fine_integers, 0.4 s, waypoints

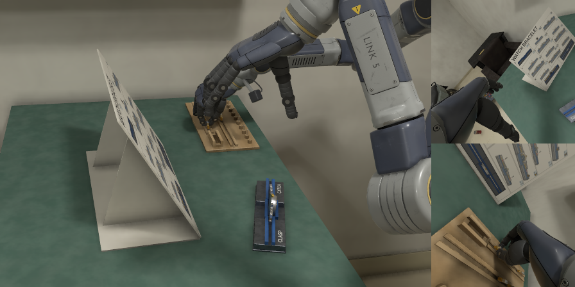R 605 -299 33, 14 -35 -93, 93 38 0, 0, tips 15 38 125, 16 55 126, 7 44 73, -10 40 65, -21 39 59. L 437 321 342, 0 0 -100, -100 0 0, 96, tips 15 12 123, 21 -106 124, 4 -106 125, -13 -107 122, -28 -104 102. Base. Camera 370 1132 676, 13 -89 -44, -99 -16 3
60540,-29897,3299,15676,23278,-3084,0,1461,3845,12487,1614,5499,12565,656,4375,7348,-967,4007,6549,-2135,3900,5924,43711,32081,34157,-22205,22218,-38,9600,1504,1201,12308,2110,-10567,12423,401,-10621,12530,-1254,-10690,12154,-2815,-10437,10222,0,0,0

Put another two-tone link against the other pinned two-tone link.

60563,-29936,3807,15780,23217,-3099,0,1561,4645,12287,1714,4699,12365,657,4377,6881,-966,4014,6125,-2035,3900,5624,43723,32094,34150,-22226,22214,23,9600,1501,1197,12309,2112,-10565,12424,401,-10619,12530,-1257,-10691,12154,-2817,-10436,10223,13,2,-2
